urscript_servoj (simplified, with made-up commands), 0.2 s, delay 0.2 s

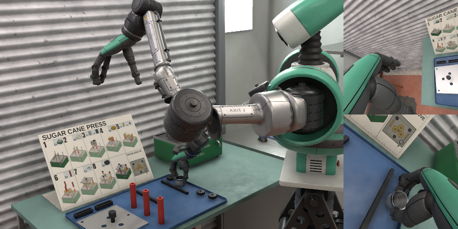R joints 54 50 -86 98 24 -71 96, 489 -241 33, 0 0 -100, 86 -51 0, 33, tips 15 22 124, 24 70 125, 6 70 125, -9 40 62, -21 39 56. L joints 89 41 -44 95 62 -109 38, 505 207 526, 0 0 -100, -100 0 0, 96, tips 15 12 123, 21 -106 124, 4 -106 125, -13 -107 122, -28 -104 102. Torso joints 447. Base. Camera -28 1253 739, 33 -91 -26, -94 -33 -4
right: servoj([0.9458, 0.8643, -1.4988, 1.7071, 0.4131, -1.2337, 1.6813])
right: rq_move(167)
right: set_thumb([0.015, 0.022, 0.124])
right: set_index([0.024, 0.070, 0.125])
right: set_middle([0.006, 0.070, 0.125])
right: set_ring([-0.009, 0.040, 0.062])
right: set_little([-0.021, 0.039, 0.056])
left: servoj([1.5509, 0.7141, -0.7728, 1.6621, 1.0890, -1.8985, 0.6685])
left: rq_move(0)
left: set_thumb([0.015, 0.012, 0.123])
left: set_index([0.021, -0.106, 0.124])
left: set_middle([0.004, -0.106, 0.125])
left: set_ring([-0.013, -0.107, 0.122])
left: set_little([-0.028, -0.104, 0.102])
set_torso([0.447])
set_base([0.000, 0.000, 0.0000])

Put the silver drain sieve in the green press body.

right: servoj([0.9672, 0.9507, -1.4577, 1.8149, 0.4607, -1.3051, 1.6790])
right: rq_move(207)
right: set_thumb([0.016, 0.036, 0.121])
right: set_index([0.023, 0.062, 0.124])
right: set_middle([0.006, 0.062, 0.123])
right: set_ring([-0.009, 0.040, 0.058])
right: set_little([-0.021, 0.040, 0.052])
left: servoj([1.5514, 0.7137, -0.7729, 1.6635, 1.0891, -1.8996, 0.6698])
set_base([0.000, 0.000, -0.0003])
